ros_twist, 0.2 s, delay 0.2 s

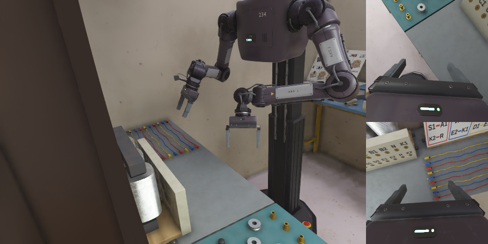R 449 -205 1069, 47 -17 -87, -34 -94 0, 110. L 377 124 969, 38 32 -87, 64 -76 0, 110. Base. Camera 1057 765 1485, -49 -78 -38, -81 57 -12

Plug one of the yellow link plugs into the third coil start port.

right_twist: {linear: {x: 0.002, y: -0.003, z: -0.002}, angular: {x: 0.00, y: 0.00, z: 0.00}}
right_gripper: {position: 0.110}
left_twist: {linear: {x: 0.002, y: -0.002, z: -0.001}, angular: {x: 0.00, y: 0.00, z: 0.00}}
left_gripper: {position: 0.110}
cmd_vel: {linear: {x: 0.233, y: -0.188}, angular: {z: -0.48}}
